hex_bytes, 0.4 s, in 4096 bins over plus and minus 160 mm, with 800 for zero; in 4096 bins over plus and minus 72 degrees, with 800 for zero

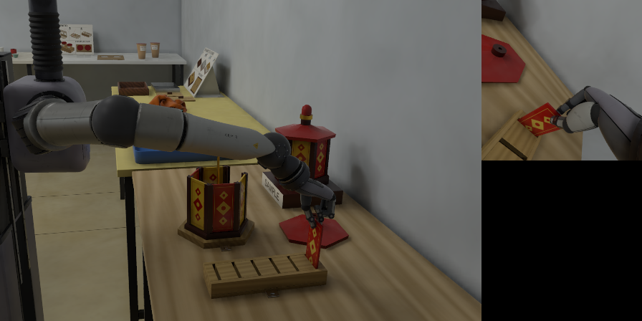R 177 437 926, 8 100 2, 98 -8 21, 0, tips 13 32 105, 14 45 106, 5 36 61, -8 34 55. Base. Camera 564, 1 31 95, 100 -4 0

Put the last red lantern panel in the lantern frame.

80A81E6D2800800800FFF8017EE8057F68138078008017E28008007F0800800800
